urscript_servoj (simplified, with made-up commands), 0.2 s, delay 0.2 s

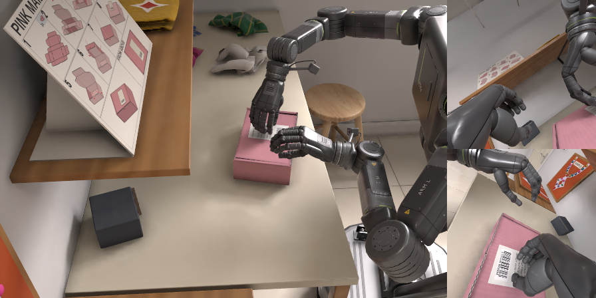R joints 78 32 -75 98 83 -62 -10, 478 -17 894, 0 0 -100, 30 95 0, 28, tips 15 26 124, 21 68 125, 4 69 125, -13 70 122, -27 72 109. L joints 54 52 -91 138 -48 -86 93, 449 145 950, 86 -3 -50, -50 2 -87, 30, tips 15 -24 125, 21 -69 126, 4 -69 126, -12 -70 122, -27 -72 109. Torso joints 252. Base. Camera 441 1062 1750, 13 -74 -66, -99 -15 -2
right: servoj([1.3574, 0.5605, -1.3063, 1.7180, 1.4505, -1.0740, -0.1782])
right: rq_move(182)
right: set_thumb([0.015, 0.026, 0.124])
right: set_index([0.021, 0.068, 0.125])
right: set_middle([0.004, 0.069, 0.125])
right: set_ring([-0.013, 0.070, 0.122])
right: set_little([-0.027, 0.072, 0.109])
left: servoj([0.9415, 0.8993, -1.5871, 2.4028, -0.8428, -1.5026, 1.6290])
left: rq_move(176)
left: set_thumb([0.015, -0.024, 0.125])
left: set_index([0.021, -0.069, 0.126])
left: set_middle([0.004, -0.069, 0.126])
left: set_ring([-0.012, -0.070, 0.122])
left: set_little([-0.027, -0.072, 0.109])
set_torso([0.252])
set_base([0.000, 0.000, 0.0000])

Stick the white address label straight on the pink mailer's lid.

right: servoj([1.3375, 0.5991, -1.3144, 1.8449, 1.3943, -1.0704, -0.0798])
right: rq_move(176)
right: set_thumb([0.015, 0.024, 0.125])
right: set_index([0.021, 0.070, 0.125])
left: servoj([0.9410, 0.8965, -1.5883, 2.4004, -0.8444, -1.5050, 1.6286])
left: rq_move(175)
left: set_index([0.021, -0.069, 0.125])
left: set_middle([0.004, -0.069, 0.125])
set_base([0.000, 0.000, 0.0001])
